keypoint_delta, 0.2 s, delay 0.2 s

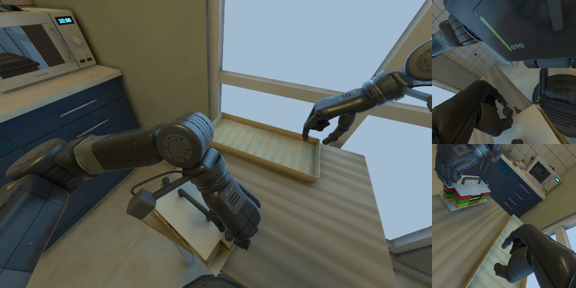R 276 279 309, 0 100 0, -95 0 31, 20, tips 15 23 124, 15 71 125, 6 43 74, -10 41 66, -22 39 59. L 31 352 96, 0 100 0, -79 0 62, 12, tips 15 -28 124, 15 -66 126, 7 -43 69, -10 -41 61, -21 -39 56. Base. Head -3 35. Camera 1271, 1 70 72, 100 -1 0

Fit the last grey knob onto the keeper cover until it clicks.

R500500500504500499496500501t501500500i500500500m500500500r500500500l501499500 L500482500496500503503500497t500500500i500500500m499500503r500501505l500500504 E500499
